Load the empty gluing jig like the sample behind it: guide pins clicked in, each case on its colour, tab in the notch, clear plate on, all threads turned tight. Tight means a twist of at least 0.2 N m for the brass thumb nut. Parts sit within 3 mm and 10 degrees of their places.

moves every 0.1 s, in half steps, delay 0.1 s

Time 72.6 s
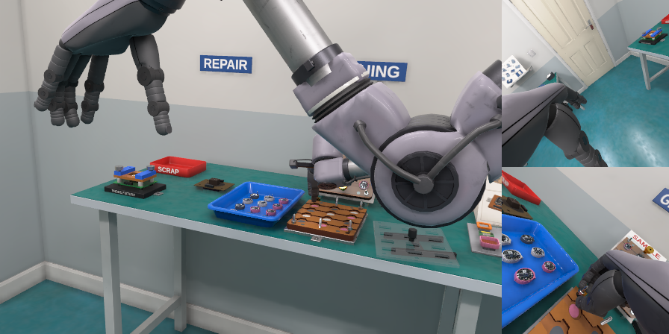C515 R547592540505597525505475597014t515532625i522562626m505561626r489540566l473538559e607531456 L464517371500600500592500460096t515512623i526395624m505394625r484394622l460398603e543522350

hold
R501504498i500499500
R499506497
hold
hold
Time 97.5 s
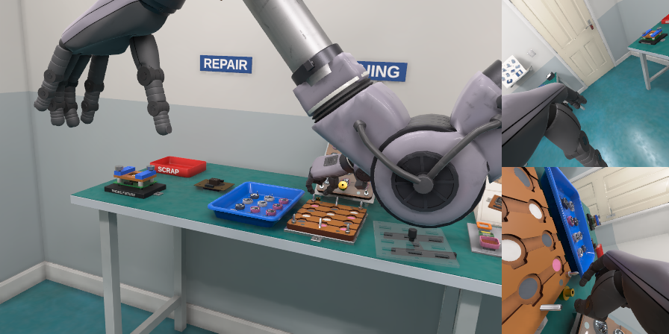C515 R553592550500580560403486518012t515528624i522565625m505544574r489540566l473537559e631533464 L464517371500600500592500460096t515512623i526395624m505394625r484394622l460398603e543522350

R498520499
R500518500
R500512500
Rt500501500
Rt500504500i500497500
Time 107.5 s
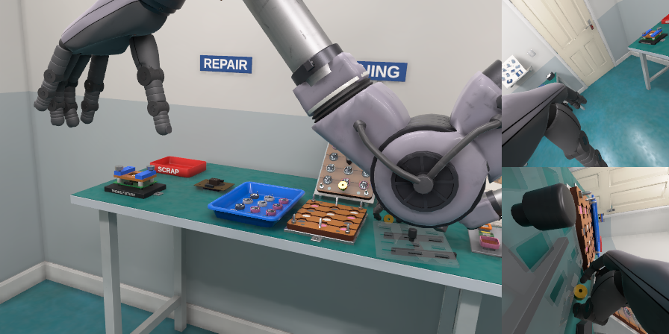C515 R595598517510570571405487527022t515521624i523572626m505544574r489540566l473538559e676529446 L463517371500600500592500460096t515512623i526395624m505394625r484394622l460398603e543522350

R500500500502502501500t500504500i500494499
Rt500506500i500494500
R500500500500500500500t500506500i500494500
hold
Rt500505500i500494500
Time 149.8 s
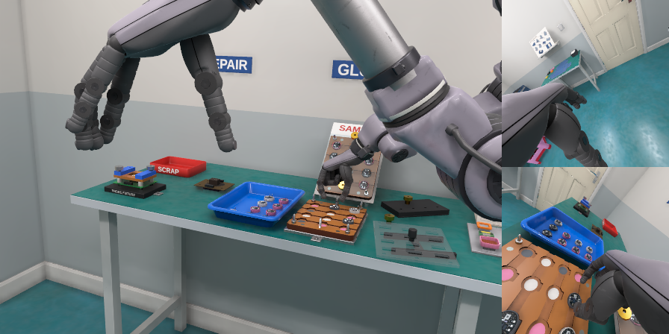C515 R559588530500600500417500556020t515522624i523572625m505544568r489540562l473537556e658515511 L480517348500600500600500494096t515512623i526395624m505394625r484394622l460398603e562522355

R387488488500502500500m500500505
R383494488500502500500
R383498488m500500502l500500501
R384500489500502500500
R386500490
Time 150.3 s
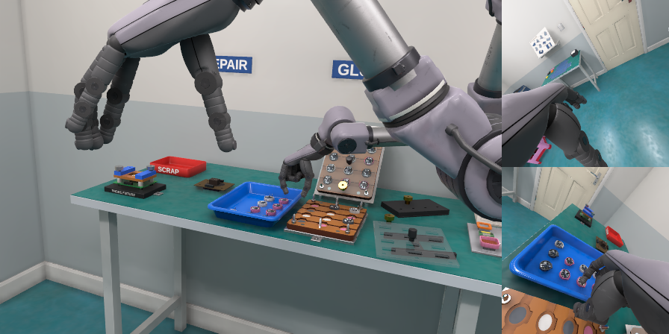C515 R527586527500600499419500558021t515522624i523571625m505544574r489540566l473538559e627533496 L480517348500600500600500494096t515512623i526395624m505394625r484394622l460398603e562522355

R383500491502502501500
R386498490
R386500490502502501500
R397506492
R416512495500502500500
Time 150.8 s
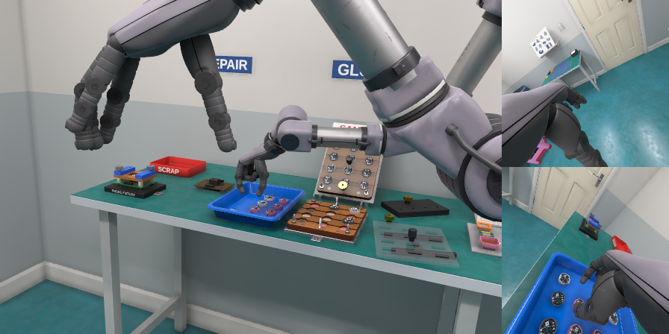C515 R500586525500600500419500559021t515522624i523571625m505544574r489540566l473538559e600534487 L480517348500600500600500494096t515512623i526395624m505394625r484394622l460398603e562522355

R450524497
R475528499
R496520500
R500508500
hold
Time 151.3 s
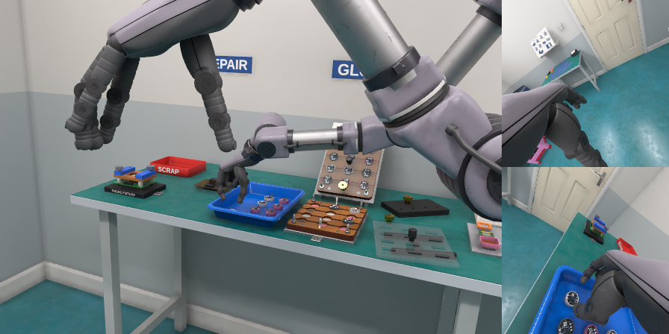C515 R490591524500600500420500560021t515522624i523571625m505544574r489540566l473538559e585530482 L480517348500600500600500494096t515512623i526395624m505394625r484394622l460398603e562522355

hold
hold
R503518499500502500500
R501534498
R501538498500502500500
R500532500i500499500
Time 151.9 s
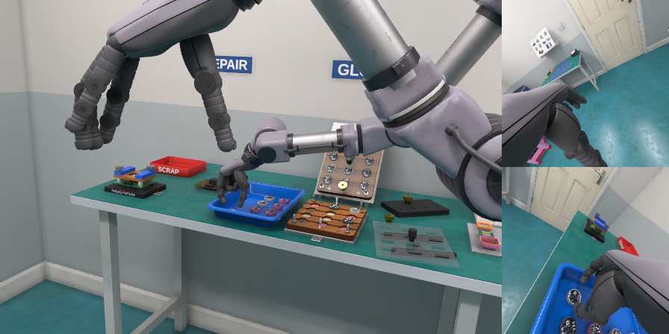C515 R490594524500600500420500560021t515522624i523571625m505544574r489540566l473538559e584529481 L480517348500600500600500494096t515512623i526395624m505394625r484394622l460398603e562522355

R500522500t501504500i500496500
Ri500496500
R498502499i499496500
Rt500503500i500496500
Ri500496500
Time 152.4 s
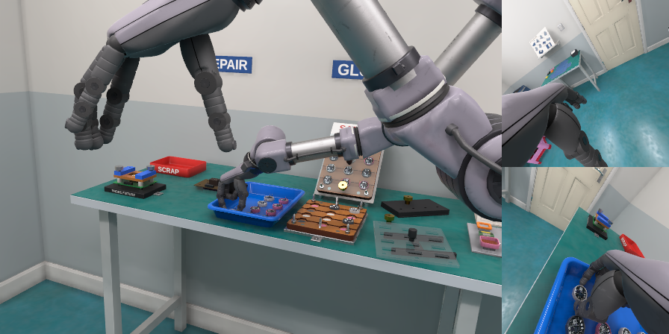C515 R490599524500600500420500561015t515525624i522567625m505544574r489540566l473538559e582529481 L480517348500600500600500494096t515512623i526395624m505394625r484394622l460398603e562522355

Rt500500501i500501500
R500498500t500502500i500497499m500500499
R503480499t501507499i500493498m500500497r500501498l500500498
R506458499t501509497i499490497r500500497
R524440496t501510497i499490497m500500497l500500497
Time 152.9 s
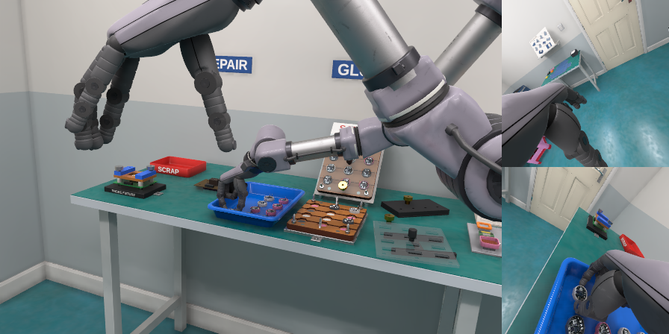C515 R490597524500600500421500561013t515526624i522565625m505544573r489540565l473538559e583529481 L480517348500600500600500494096t515512623i526395624m505394625r484394622l460398603e562522355

R549434490500498500500t501510498m500500497r500500497
R582456483t501510498i499489497m500500497r500500497l500500498
R605484479m500500497l500500498
R617500474500498500500t502510498m500500497r500500497l500500498
R615502475m500500497l500500498
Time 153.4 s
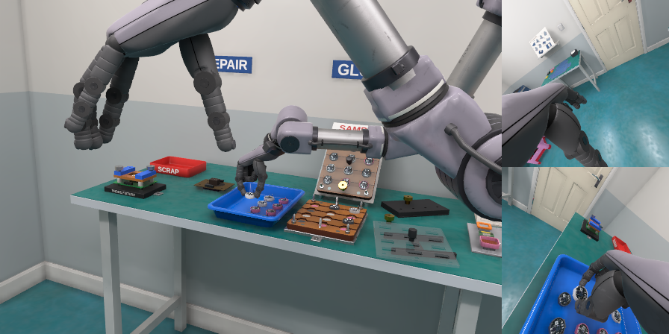C515 R505586521500600500420500560012t514527624i522564625m505544568r489540560l473538555e604536484 L480517348500600500600500494096t515512623i526395624m505394625r484394622l460398603e562522355

R615502475498498499500
R612502476499498497500i499490497m500500497r500501498l500501498
R615500478
R614502477500498500500
R598510479t503511497m500501498r500501499l500501499
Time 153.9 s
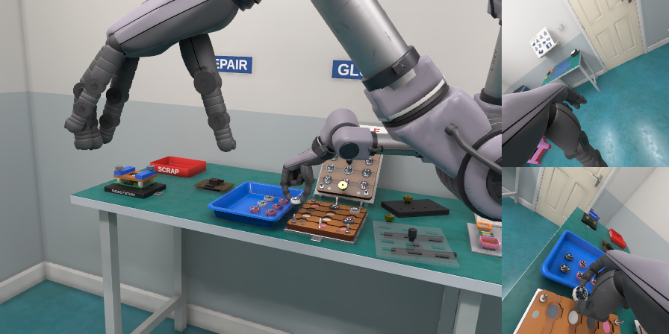C515 R538585513500600501419499559012t514527624i522563625m505544564r488541557l473538552e642535487 L480517348500600500600500494096t515512623i526395624m505394625r484394622l460398603e562522355

R577520482498498499500
R547528489
R522532495r500501499l500501499
R506522499
hold
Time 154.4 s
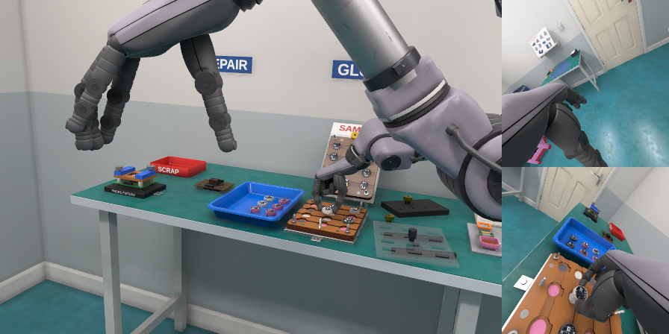C515 R552591510500600500418500558012t515527624i522564625m505545562r488542556l472540551e653532485 L480517348500600500600500494096t515512623i526395624m505394625r484394622l460398603e562522355

hold
hold
R500500500
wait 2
R499506502500502500500
R497514501
R498516499
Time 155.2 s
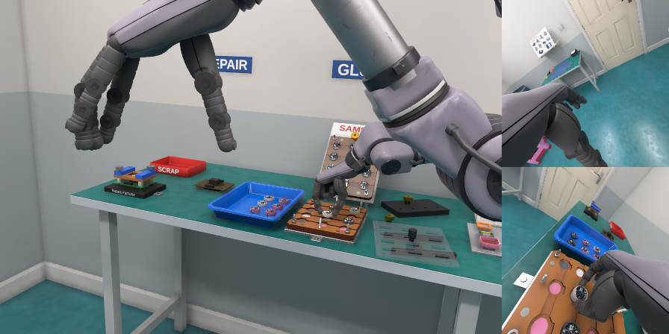C515 R552593510500600500419500558012t515527624i522564625m505545562r488543556l472540551e653532485 L480517348500600500600500494096t515512623i526395624m505394625r484394622l460398603e562522355

R500514500t502508499i499492498
R500508500t501503499i500497499
R500504500t500499500i500501500
R500502500
Rt500499500i500501500
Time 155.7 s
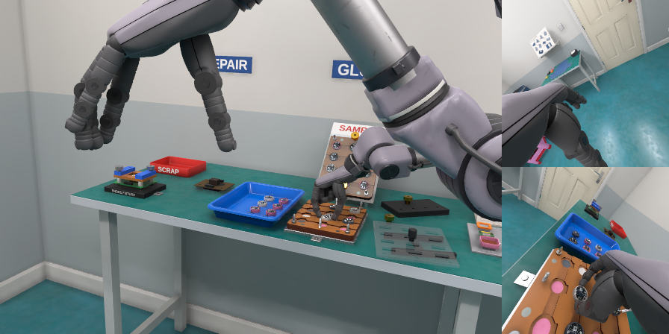C515 R552595510500600500419500558014t515526624i522565625m505545562r488543556l472540551e652533483 L480517348500600500600500494096t515512623i526395624m505394625r484394622l460398603e562522355

Ri500501500
Rt500497500i500503500
Rt500496500i500505500
Rt500496500
R500500500t500497500i500504500
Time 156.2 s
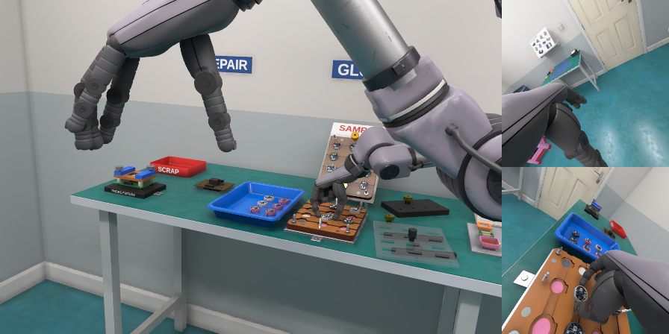C515 R552595510500600500419500558019t514522624i522568625m505545562r488543556l472540551e652533484 L480517348500600500600500494096t515512623i526395624m505394625r484394622l460398603e562522355

R500492500t500499500
R500484500t500501500
R497470501500496500500m500499504r500499503l500499503
R491462504500490500500m500498507r500498506l500499504
R465462518500480500500m500499509r500497507l500499504
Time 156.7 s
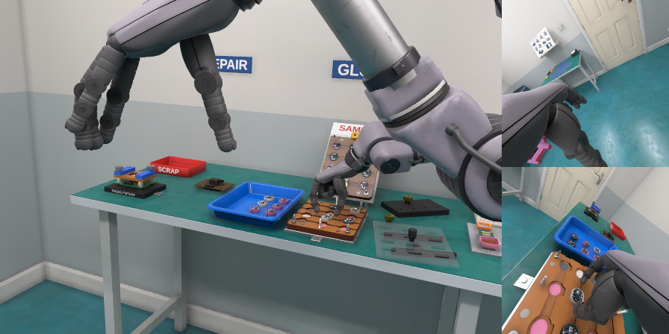C515 R552591510500600500418500557021t515522624i523571625m505544564r488542557l472539552e652532485 L480517348500600500600500494096t515512623i526395624m505394625r484394622l460398603e562522355

R436470531500474500500r500498506l500499505
R414482540500474500500m500501505r500500505l500499504
R404494544500474500500l500499504
R401498545500472500500m500500502
R403498546500472500500r500500501
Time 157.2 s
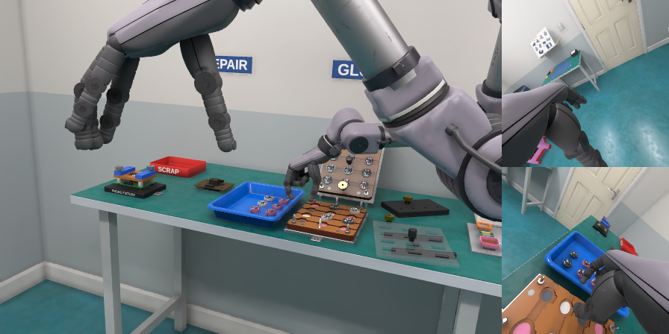C515 R533586519500600500407500537020t515522624i523571625m505544573r489540565l473538559e639531497 L480517348500600500600500494096t515512623i526395624m505394625r484394622l460398603e562522355

R404498544500474500500
R407500543502474501500
R418506536501476503500
R434514530501480503500
R461522518500488500500
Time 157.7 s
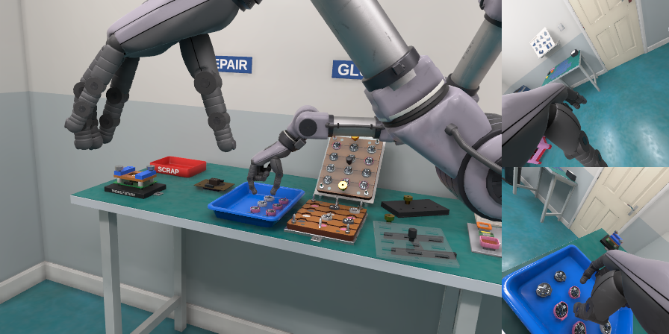C515 R508587531500600500401500513020t515522624i523571625m505543574r489540566l473538559e608529501 L480517348500600500600500494096t515512623i526395624m505394625r484394622l460398603e562522355

R480526509
R495520504
hold
hold
hold
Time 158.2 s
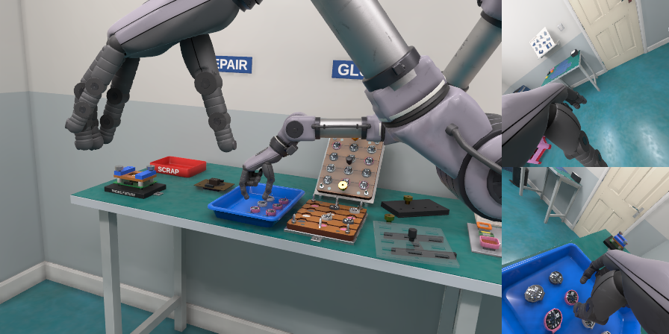C515 R506591532500600500401500511020t515522624i523571625m505543574r489540566l473538559e604529500 L480517348500600500600500494096t515512623i526395624m505394625r484394622l460398603e562522355

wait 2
R499516497
R500532496
R500538496
R500534500t501501500
R501522503t501504500i500496500
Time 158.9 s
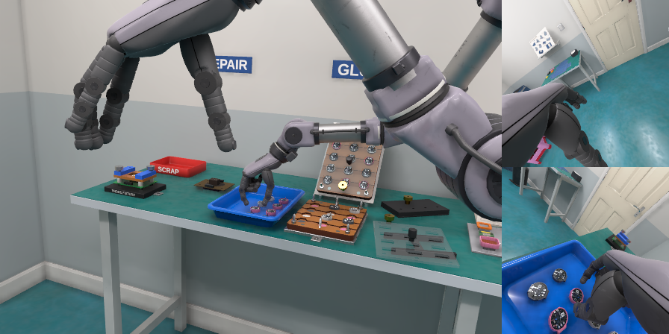C515 R506596531500600500401500511020t515522624i523571625m505543574r489540566l473538559e602530498 L480517348500600500600500494096t515512623i526395624m505394625r484394622l460398603e562522355

R500510500
hold
Rt500503500i500496500
hold
Rt500503500i500496500
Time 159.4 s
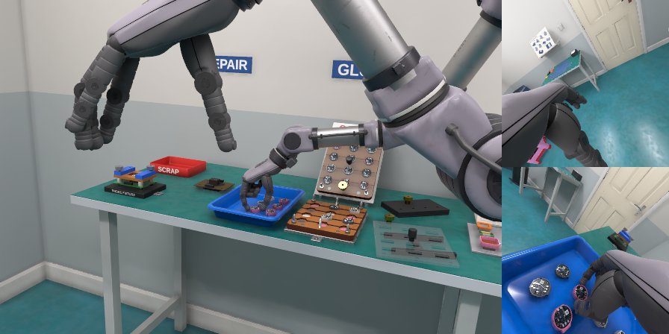C515 R506599532500600500401500511014t515526624i522567625m505543574r489540566l473538559e601530497 L480517348500600500600500494096t515512623i526395624m505394625r484394622l460398603e562522355

R500496500500502500500t500501500i500498500
R500482500t500505499i499495499m500500498r500500498l500500498
R503464499500504500500i500495498m500500497r500500497
R515442498500512500500t501507499i500493498m500500497l500500497
R535434493500518500500m500500497r500500497
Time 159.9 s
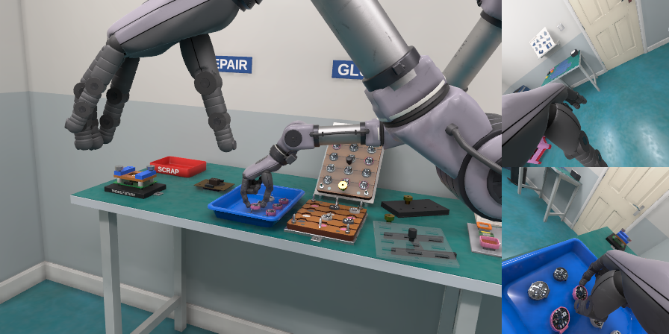C515 R506595531500600500401500513012t515527624i522565625m505544572r489540564l473538558e603530498 L480517348500600500600500494096t515512623i526395624m505394625r484394622l460398603e562522355

R564452484500522500500t501508498i499493498m500500497r500500497l500500498
R589480475500522500500t501509498i499492498m500500497l500500498
R602498472500520500500t501510498i499491498m500500497r500500497l500500498
R603502475498518499500t502510497i499489497m500500497l500500498
R603502475498520499500t503511498m500500497r500501497l500501498
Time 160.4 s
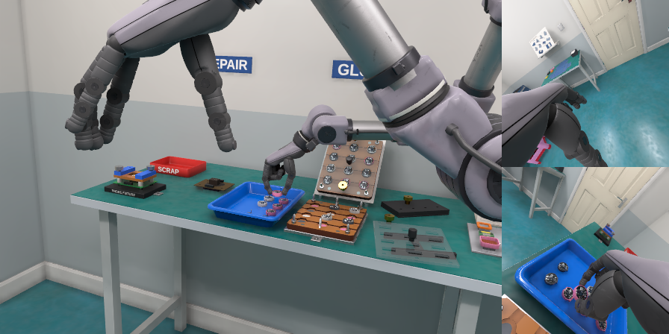C515 R523585527499600501405499530011t514528624i522565625m505544568r489540560l473538555e626530502 L480517348500600500600500494096t515512623i526395624m505394625r484394622l460398603e562522355

R601502474500520500500t503511497m500500497l500501498
R602502472500518500500r500501498l500501498
R601502474498518499500
R600502475498520499500m500501499r500501499l500501499
R599502474500520500500
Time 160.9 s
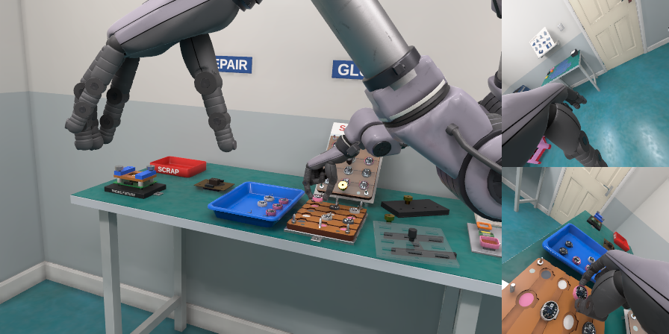C515 R550586520500600500411499546011t515528624i522565626m505544564r488541557l473539552e652524503 L480517348500600500600500494096t515512623i526395624m505394625r484394622l460398603e562522355

R582512478500516500500
R560522483498512499500
R534530491
R517530496
R506520499
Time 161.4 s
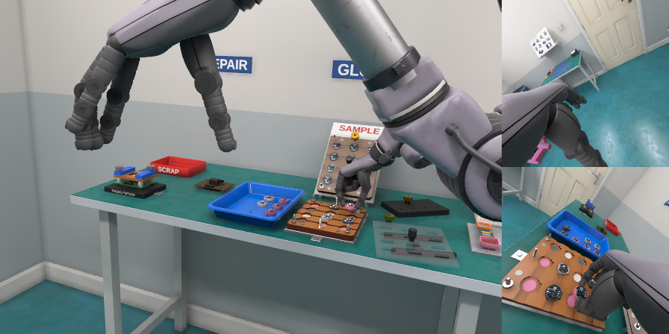C515 R569589515500600500418500557011t515528624i522565626m505545563r488542556l472540551e668518498 L480517348500600500600500494096t515512623i526395624m505394625r484394622l460398603e562522355

hold
hold
hold
hold
R500506500500502500500
R498514499
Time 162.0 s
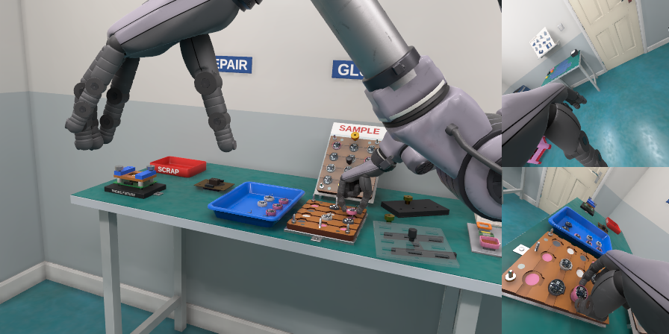C515 R569592515500600500418500557011t515528624i522565626m505545563r488542556l472540551e668519496 L480517348500600500600500494096t515512623i526395624m505394625r484394622l460398603e562522355

R499516497500502500500
R500514500t502508498i499491497r500501499
R500508500t501503499i500497499r500501500
R500504500t500499500i500501500r500499500
R500502500r500499501
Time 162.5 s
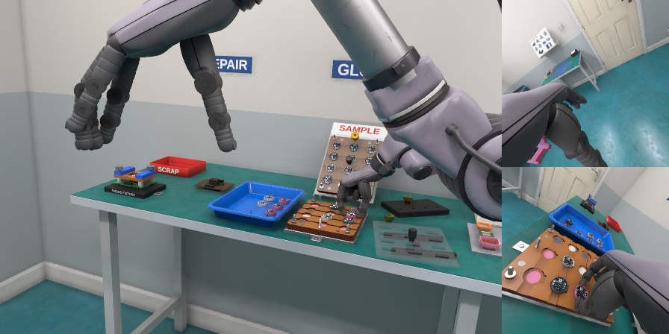C515 R569595515500600500419500558013t515527624i522565625m505545563r488543556l472540551e667521493 L480517348500600500600500494096t515512623i526395624m505394625r484394622l460398603e562522355

Ri500501500
Rt500499500i500501500
Rt500497500i500504500
Rt500495500i500506500m500499503r500499502l500499502
Rt500494500i500506500m500500506r500499505l500499504
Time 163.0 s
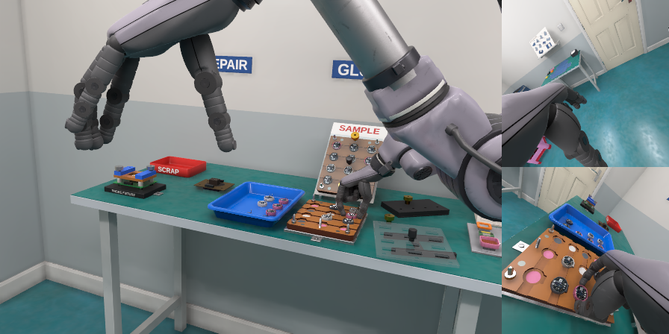C515 R569595515500600500419500558016t515525624i522568625m505545563r488542557l472540551e667521493 L480517348500600500600500494096t515512623i526395624m505394625r484394622l460398603e562522355

R500500500i500505500m500500506r500499505l501498505
R500494500t500496500m500500506r500499506l500499505
R500484500t500499500m500499505r500499505l500499504
R497468501t501504500i500498500m500499504
R490458505500502500500t501510499i499492499m500500501r500500499l500501500
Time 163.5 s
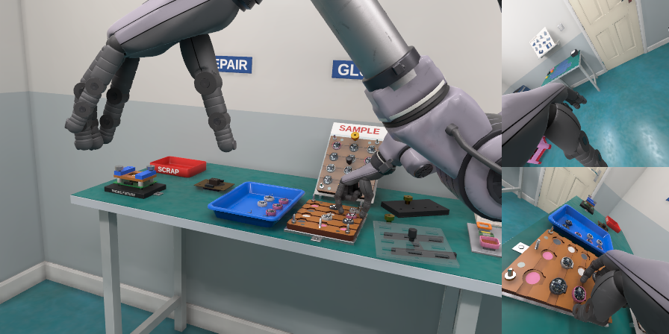C515 R569593515500600500419500558024t515520624i523574625m505543572r489540565l473538558e667520494 L480517348500600500600500494096t515512623i526395624m505394625r484394622l460398603e562522355

R462464519t500501500i500498500m500500501r500500501l500500501
R431472535500504500500t500502500i500498500
R409484544t499496501i500503501
R404494548500504500500m500500501
R404500548t500498500
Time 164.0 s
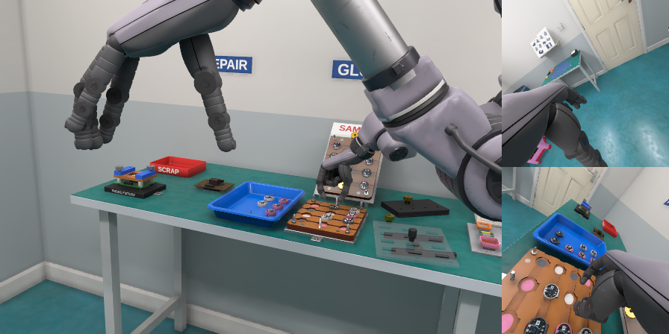C515 R552586523500600499420500561019t515523624i523571626m505543574r489540566l473537559e653524502 L480517348500600500600500494096t515512623i526395624m505394625r484394622l460398603e562522355

R401498549502502501500
R403498550503504499500
R404500548
R405500547500504500500
R407500548
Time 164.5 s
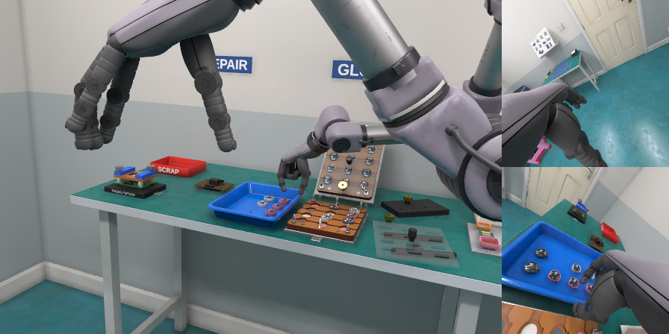C515 R529586535500600500422501562020t515522624i523571626m505543574r489540566l473537559e631530502 L480517348500600500600500494096t515512623i526395624m505394625r484394622l460398603e562522355

R416504544502502501500
R431512535502502501500
R457524520
R479528511502502501500
R495520504
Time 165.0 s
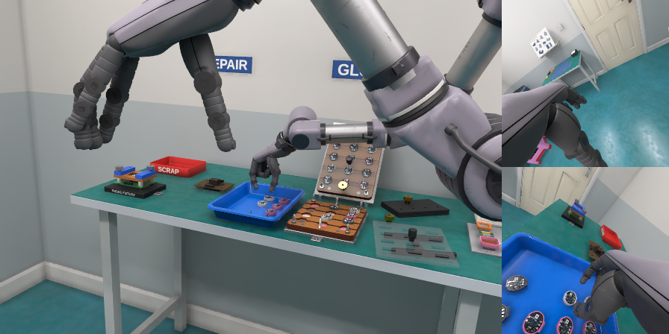C515 R512590544500600500423501564020t515522624i523571626m505543574r489540566l473537560e606530498 L480517348500600500600500494096t515512623i526395624m505394625r484394622l460398603e562522355

hold
R500502500
hold
hold
hold
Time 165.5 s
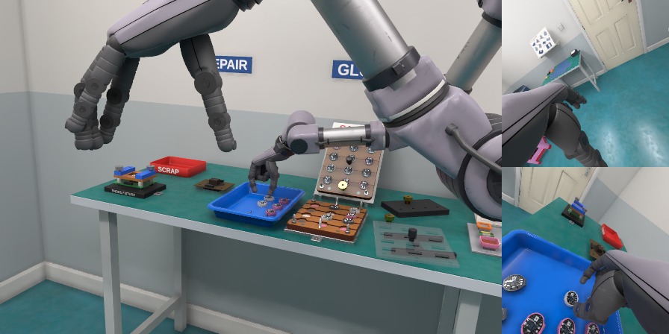C515 R511591544500600500423500564020t515522624i523571626m505543574r489540566l473537560e605531498 L480517348500600500600500494096t515512623i526395624m505394625r484394622l460398603e562522355

hold
R502516497
R503532495
R502540497
R500534500t500501500i500497500
R499520502t500505500i499494500
